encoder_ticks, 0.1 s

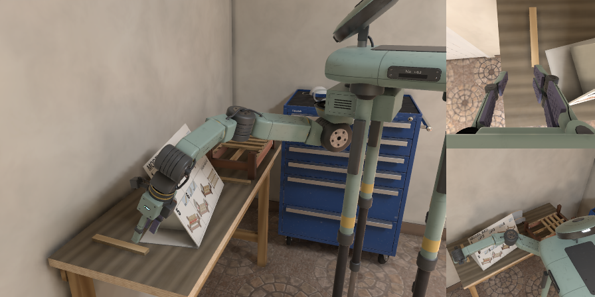R joints -46 103 -100 57 -101 92 94, 516 652 124, 46 6 -89, 14 -99 1, 48. Torso joints 620. Base. Camera -106 1187 660, 52 -77 -36, -83 -55 -2
1521,3224,913,2695,898,3090,3113,48,620,0,0,2048

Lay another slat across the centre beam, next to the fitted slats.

1579,3202,911,2703,891,3042,3068,48,620,0,0,2048
